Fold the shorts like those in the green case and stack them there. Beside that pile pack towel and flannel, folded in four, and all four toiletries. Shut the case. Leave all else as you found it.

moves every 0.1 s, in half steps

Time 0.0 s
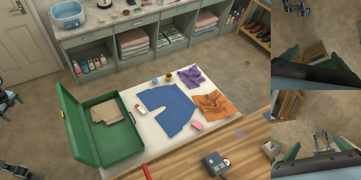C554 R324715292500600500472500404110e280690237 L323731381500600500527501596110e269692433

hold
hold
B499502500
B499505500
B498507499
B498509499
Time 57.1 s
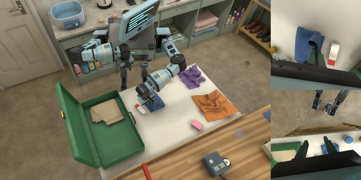C554 R477770487500600500585500552052e401712474 L518793430524596515419529449006e566727466

L480534488504500494500
L482536488504500494500
L486534492
L492520496502500498500
hold
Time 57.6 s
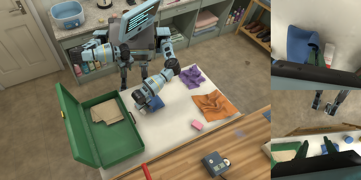C554 R477770487500600500585500553052e401712474 L513802427528594518420534450006e557733464

L500500500
hold
hold
L492502494
L484502490500500500508
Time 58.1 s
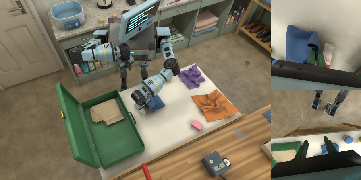C554 R477770487500600500585500552052e401712474 L512802426528594518420534450006e556733464

L484500492496500506500
L490496492492500512517
L492496494490500514500
L492496494490500516514
L490494494490500516500
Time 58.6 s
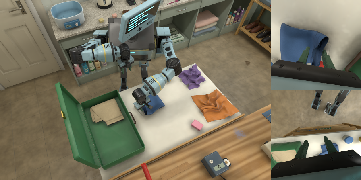C554 R477770487500600500585500553052e401712474 L509801424517598511417520448042e560732464

L490494494490500516500
L484496490490500514500
L476496484492500512500
L472496482494500510500
L472496482494500510500
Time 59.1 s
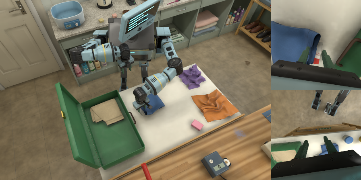C554 R477770487500600500585500552052e401712474 L503800421506600504415507447042e562732464

L474496484494500510500
L476494486494500510500
L486480492
L498462498498500502500
L504452502
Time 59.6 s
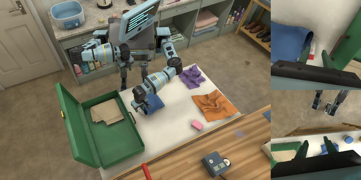C554 R477770487500600500585500552052e401712474 L499795418500600500415500447042e561731464

L510452506500500500506e508466508
L530450516e532464514
L550446526500500500507
L562442532
L564442535500500500505
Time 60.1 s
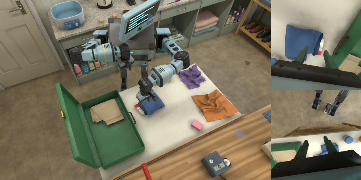C554 R477770487500600500585500553052e401712474 L511779424500600500415500447059e572722469

L562444532
L556448530502500500500
L536466518
hold
hold
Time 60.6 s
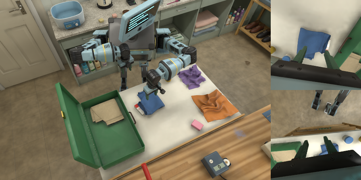C554 R477770487500600500585500552052e401712474 L521770429500600500415500447060e584717475

hold
L522524506502502508500
L544548514506502514497
L556558516508502518500
L552556514508502518497
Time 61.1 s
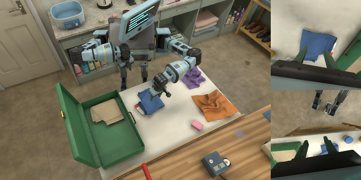C554 R477770487500600500585500553052e401712474 L528779431491600504415495448057e594724478

L550556514506502518500
L550556516506502518500e556536534
Re498492504 L552556516508502516500
L550554514506502516500
L530550508
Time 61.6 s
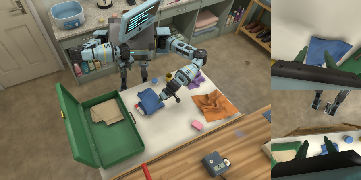C554 R477770487500600500585500552052e401710474 L542794435475596510416484449056e608734486

L510548504502500502500
L500546500
L500544500
L502526500
L500508500
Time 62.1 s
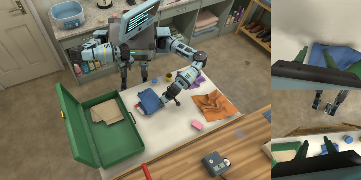C554 R477770487500600500585500552052e401711474 L543805436474596511416484449056e609740486

hold
hold
L498500500
L492500498 B500500503
L484500494500504500500 B501501507
L476500492500506500500 B501502512
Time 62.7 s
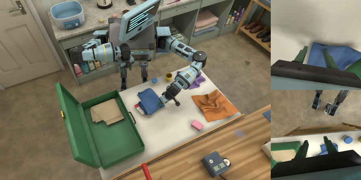C554 R478770487500600500585500553052e402710473 L542805436474596511416483449056e609740486

L468500490500506500500 B501502516
L464500490500506500500 B502502518
L462500492500508500500 B502502519
L466500490500508502500 B502502518
L472500492 B501501515
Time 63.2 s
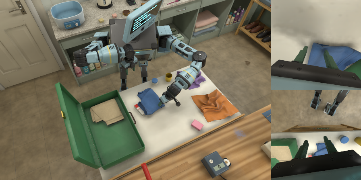C554 R485770485500600500581500559052e409710467 L543805436474596511416483449056e608740487

L478500494500504500500 B501501511
L486500496 B501501506
hold
L500500500
hold
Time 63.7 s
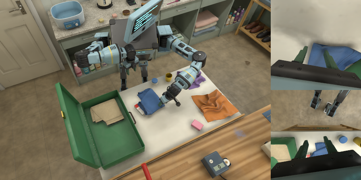C554 R486770485500600500580500560052e412710465 L543805436474596511416483449056e608740487

hold
hold
R528518486498504504500
R556536474496506506500
R568544471494506508500
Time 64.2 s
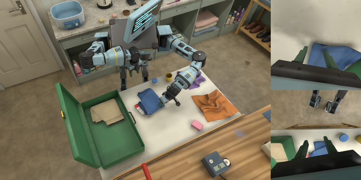C554 R494775482497600499581503558052e419711463 L543805436474596511416483449056e608740487

R568544471494508508500
R566544471494508508500
R566542471494508506500
R566542471494508506500
R566544469494508508500
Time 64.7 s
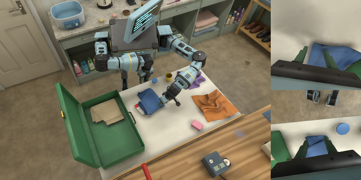C554 R512786473489599494585513551052e441716462 L543805436474596511416483449056e608740487

R566544471494508508500
R564542473494506506500
R544540478
R522538488
R512536492e510542492
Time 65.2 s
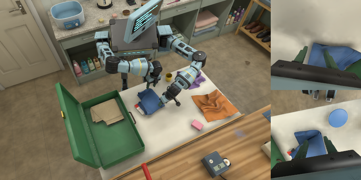C554 R523796468484598492586518548052e457724463 L543805436474596511416483449056e608740487

R512536492
R512536492
R512534494e512532498
R508520496e506528496
R502508498e502510498
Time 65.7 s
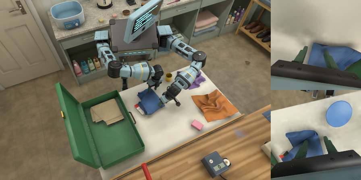C554 R526805466485598492586517548052e460734462 L543805436474596511416483449056e608740487

hold
hold
R498506500 L500506500
R498512498 L500512500
R496514498 L500514502
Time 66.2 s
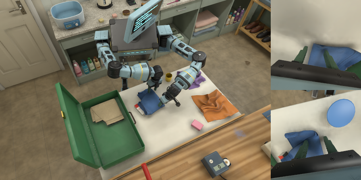C554 R525807466485598491586517548052e459734462 L543806436474596511416483449056e608741487

R498514498 L500512502
R498508500 L500508500
L500504500
R500500500
hold
R500502500
L500502500
R500504500 L500504500
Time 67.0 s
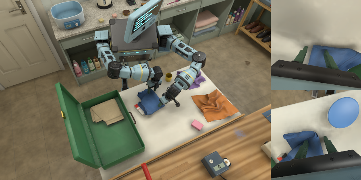C554 R525808466485598491586517548052e459735462 L543808436474596511416483449056e608741487

hold
hold
R500504500 L500506500
R500506500 L500508500
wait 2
R498506498500502502497 L498508498500500500494
R496506498500502502494 L496508498498500502490
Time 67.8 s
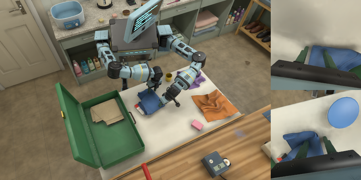C554 R525809466485598492586517548046e459735462 L543808436475596511416484449046e608741487

R494504496498500504500 L494506496498500504500
R492504496498500504495 L494506496498500504495
R492504494498500504500 L492506496
R492504494498500504495 L492504496498500504495
R492504494 L490504494
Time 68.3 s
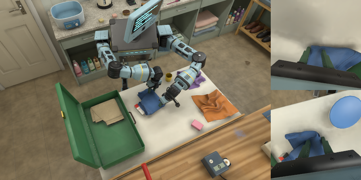C554 R524809466483598490586520547037e460735462 L542808435473596510416481449037e608742487

R492502496498500502493 L492504494498500504493
R492502494 L492502494498500504500
R496500496500500502497 L494502496498500504495
R496500496500500504500 L494502496
R496500498498500504494 L496500496498500502495
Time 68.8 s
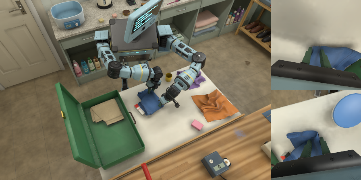C554 R523808465480597489585522547023e459735462 L540808434470595509417479449023e608742487

R494500498 L494500496498500502500
R494502498500500502496 L496500498498500502496
R496500496500500502500 L496500498498500502500
R496500496498500502490 L496500496498500504490
R494500496498500502490 L494498496498500504490
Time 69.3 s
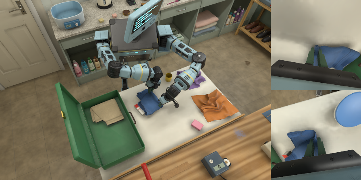C554 R522808464479597488585525547012e460734462 L539808434468594507417476450012e608743487

R492502496500500504494 L494500496500500502494
R494502498500500502494 L496502496500500502494
R498504500500500502495 L498502498500500500495
R500504500500500500495 L500502498500500500495
R498504500500500500495 L500502498500500500495
